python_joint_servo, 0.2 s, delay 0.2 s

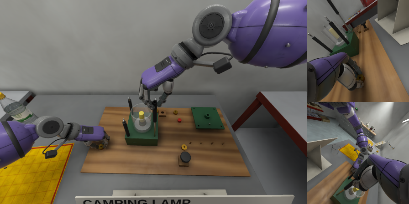R joints 130 41 -97 110 123 -54 -39, 417 -4 1021, -1 6 -100, -17 98 6, 8, tips 15 34 124, 23 56 125, 7 58 125, -10 40 63. L joints 61 70 -63 106 94 -41 -51, 401 236 756, 0 0 -100, -34 94 0, 15, tips 14 -28 125, 24 -59 126, 6 -56 126, -10 -43 56. Torso joints 407. Base. Head 0 47. Camera 174 0 1287, 68 0 -73, 0 -100 0
right.servo_j([2.261, 0.709, -1.691, 1.926, 2.140, -0.943, -0.681])
right.gripper.move(0.008)
right.move_thumb(0.015, 0.034, 0.124)
right.move_index(0.023, 0.056, 0.125)
right.move_middle(0.007, 0.058, 0.125)
right.move_ring(-0.010, 0.040, 0.063)
left.servo_j([1.059, 1.217, -1.096, 1.856, 1.648, -0.717, -0.898])
left.gripper.move(0.015)
left.move_thumb(0.014, -0.028, 0.125)
left.move_index(0.024, -0.059, 0.126)
left.move_middle(0.006, -0.056, 0.126)
left.move_ring(-0.010, -0.043, 0.056)
torso.move(0.407)
base.move(0.000, 0.000, 0.000)
head.move(0.002, 0.820)

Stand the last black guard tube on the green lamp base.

right.servo_j([2.351, 0.747, -1.812, 2.050, 1.954, -0.761, -0.324])
right.gripper.move(0.000)
right.move_thumb(0.015, 0.037, 0.123)
right.move_index(0.024, 0.055, 0.125)
right.move_middle(0.007, 0.056, 0.125)
left.servo_j([1.060, 1.218, -1.095, 1.856, 1.649, -0.718, -0.897])
left.gripper.move(0.000)
left.move_thumb(0.016, -0.048, 0.119)
left.move_index(0.022, -0.048, 0.121)
left.move_middle(0.006, -0.048, 0.123)
